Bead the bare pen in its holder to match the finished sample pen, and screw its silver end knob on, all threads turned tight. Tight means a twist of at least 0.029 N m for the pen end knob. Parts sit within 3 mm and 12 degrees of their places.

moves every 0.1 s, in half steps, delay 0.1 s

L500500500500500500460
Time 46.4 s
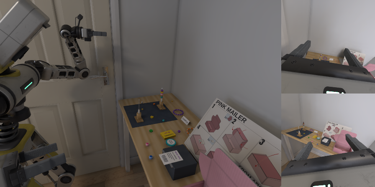C526 R448578329581507558556459428110e361629315 L449528510598507519519492402110e399592526

L505506503500502504460e492498507
L514518507501504512460e477496520
L526530515501508521461e466492530
L533540520502510528500e459486536
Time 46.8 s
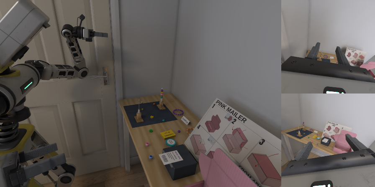C526 R448578329581507558556459428110e361629315 L452532512598515515517494402031e394591530

L538548522503510530500e458478533
L497500501498500499500
L502502501
hold
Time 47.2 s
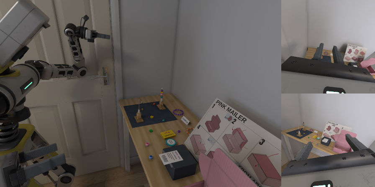C526 R448578329581507558556459428110e361629315 L454533513597518514515494401031e393590531

hold
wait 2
Le515506487
Le531512473
Le540512463
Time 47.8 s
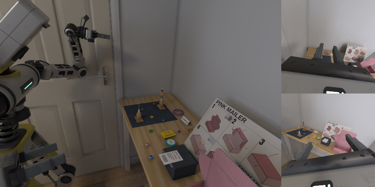C526 R448577329581507558556459428110e361629315 L454533513597518514515494401031e395591530

Le534510465
hold
hold
hold
